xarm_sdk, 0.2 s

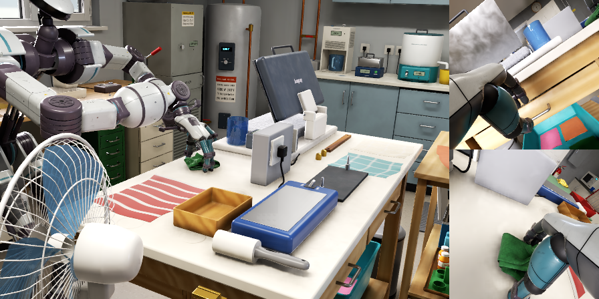R 757 78 899, 1 -1 -100, 92 -40 1, 104, tips 21 -5 153, 30 120 155, 6 120 154. L 551 507 808, 61 -2 -79, -79 6 -61, 32, tips 21 -32 153, 30 -84 155, 6 -84 154. Base. Camera 1574 -1301 1417, -44 85 -28, 88 47 4
right.set_servo_cartesian([756.5, 77.6, 898.9, 179.2, 0.2, 66.7])
right.set_gripper_position(744)
right.move_thumb(21.1, -4.6, 153.0)
right.move_index(29.9, 120.0, 154.7)
right.move_middle(5.6, 119.8, 154.1)
left.set_servo_cartesian([551.3, 507.3, 808.4, -142.2, 0.9, -93.4])
left.set_gripper_position(230)
left.move_thumb(21.4, -31.7, 153.0)
left.move_index(29.9, -84.1, 154.7)
left.move_middle(5.9, -84.4, 154.4)
base.move(0.0, 0.0, 0.0)

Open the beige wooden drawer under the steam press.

right.set_servo_cartesian([756.5, 77.6, 896.3, 179.3, 0.2, 66.7])
right.set_gripper_position(743)
right.move_thumb(21.2, -4.1, 153.1)
right.move_index(29.8, 119.5, 154.7)
right.move_middle(5.6, 119.6, 154.2)
left.set_servo_cartesian([551.9, 512.1, 793.5, -139.1, 1.0, -91.7])
left.set_gripper_position(232)
left.move_thumb(21.3, -31.8, 153.0)
left.move_middle(6.0, -85.2, 154.3)
base.move(0.1, 0.0, 0.0)
